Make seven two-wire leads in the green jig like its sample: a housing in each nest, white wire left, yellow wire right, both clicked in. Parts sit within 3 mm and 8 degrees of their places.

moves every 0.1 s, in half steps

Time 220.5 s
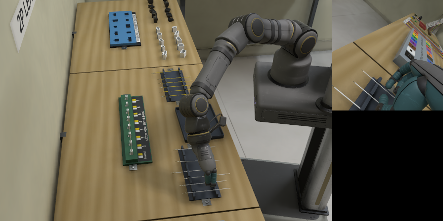C539 R532704423511599502514500401006t514526590i515552592m506537562e561631510

R501540516t500506500i500495500
R501526510i500495500
R500512504i501495500
Rt501502500i501495500
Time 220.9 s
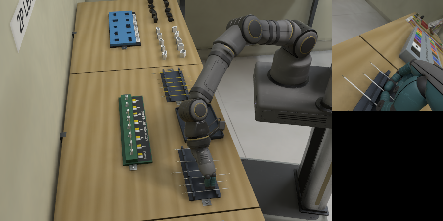C539 R532709425511599502515500401000t514532591i516546592m506537562e559633510

Rt501503500i501495499
Rt500503500
Rt500502500i500499500
Rt500501499i500498499
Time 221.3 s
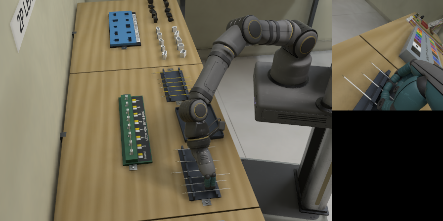C539 R532709425511599502515500401000t515533591i516544592m506537562e559633510

Rt501503498i501496498m500500498
Rm500500497
hold
R500498502t500503498m500500497
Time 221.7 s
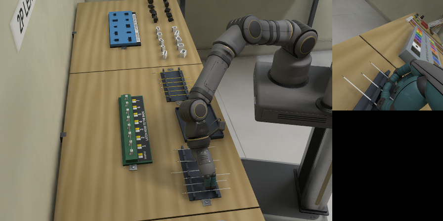C539 R532709425511599502515500401000t515534590i517542591m506537559e559633510

R500488502i500497498
R500474504500502498500m500500499
R493452509500506494500m500500501
R485438517501514486500t500504498i500496498
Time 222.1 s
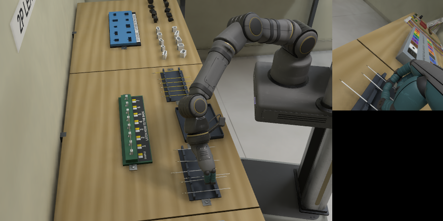C539 R532705425512599502514500401000t515534590i517542591m506537558e560632511

R465438535502528472500t500505498
R448446554501542458500t501505497i501495497m500500499
R434458569498554446500t501506497i501494496
R430466577495560439500t501507496i501493495
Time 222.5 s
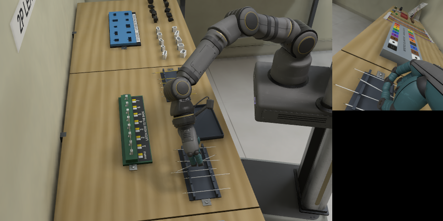C539 R525696432533594498493500400000t515534590i518542591m506537558e558630517

R427470582489562437500i499494497
R427472584483564436500t500504498i498497498
R429472587475564440500m500500501
R431472585471564441500t501504498
